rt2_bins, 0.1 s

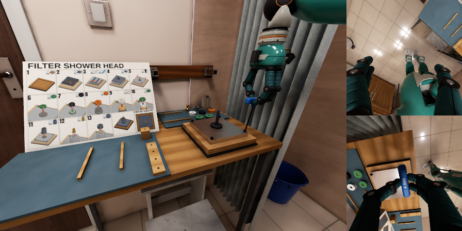R 200 -524 157, 2 1 -100, -78 63 -1, 10, tips 0 -13 145, 12 13 146, -12 15 146. L 342 184 389, 0 0 -100, 0 -100 0, 126, tips 0 75 145, 12 -74 147, -12 -74 147. Base. Head -52 22. Camera 165 -73 253, 58 -73 -37, -78 -62 0

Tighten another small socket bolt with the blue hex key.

0 128 128 128 128 128 128 255 128 128 128 128 128 128 128 128 128 128 128 128 128 128 128 0 128 128 128 128 128 128 128 128 128 128 128 128 128 128
